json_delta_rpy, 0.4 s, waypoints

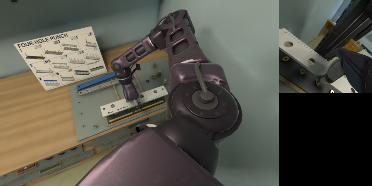R 306 -256 135, -5 -5 -100, -90 43 2, 55, tips 13 8 105, 19 77 107, 5 74 106, -9 36 47, -18 35 43. Base. Head -48 60. Camera 95 -53 716, 33 -37 -87, -75 -67 0

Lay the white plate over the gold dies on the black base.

{"arm": {"position": {"x": -0.3, "y": 0.7, "z": -10.1}, "grip": 0.50, "thumb": {"thumb_x": -0.5, "thumb_y": 12.0, "thumb_z": -1.1}, "index": {"index_x": 0.1, "index_y": 0.7, "index_z": 0.0}, "middle": {"middle_x": -0.1, "middle_y": -12.1, "middle_z": -1.6}, "ring": {"ring_x": -0.2, "ring_y": 0.2, "ring_z": -0.3}, "little": {"little_x": 0.3, "little_y": 0.0, "little_z": 0.0}}, "head": {"pan": 0.1, "tilt": -0.1}}
